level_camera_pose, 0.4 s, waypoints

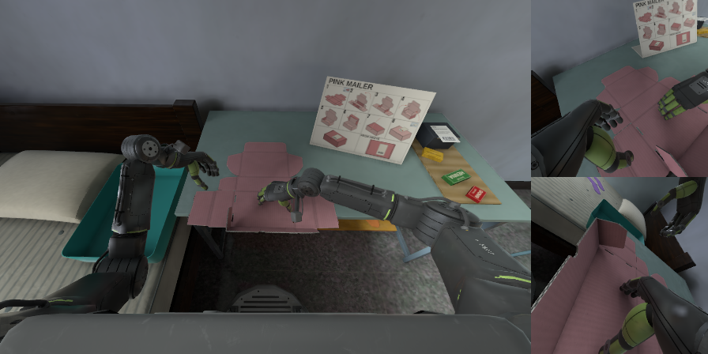R 37 632 345, 6 99 9, -95 3 30, 96, tips 15 -11 123, 21 105 124, 4 107 127, -13 107 122, -28 104 102. L -185 508 376, 36 90 -26, -29 -15 -94, 51, tips 15 -14 124, 21 -80 125, 4 -80 125, -13 -81 122, -28 -83 110. Base. Head 0 53. Camera 1432, 0 80 61, 100 0 0
R509658336506599509405503530096t500500500i500500500m500500500r500500500l500500500 L454627344536590474471485406051t500500500i500500500m500500500r500500500l500500500 B500500500 E500500

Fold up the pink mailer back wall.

R510658330516598514415507553096i500499500m502496500 L446627352547580463487465407056t500502500i500498500m500498500r500498500l500499500
